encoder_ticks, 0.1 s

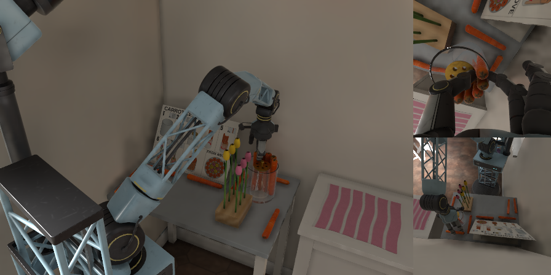R joints 16 43 29 82 -19 58 -24, 839 47 929, 4 6 -100, 77 64 7, 19, tips 0 -23 175, 30 94 176, 0 19 178, -30 94 176. Torso joints 415. Base. Camera -316 -678 1806, 64 57 -51, 68 -74 2
2227,2538,2378,2977,1827,2707,1777,19,0,-23,175,30,94,176,0,19,178,-30,94,176,415,0,0,2048

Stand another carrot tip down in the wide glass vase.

2227,2539,2378,2977,1827,2707,1777,22,0,-25,175,30,95,176,0,21,178,-30,95,175,415,0,0,2048
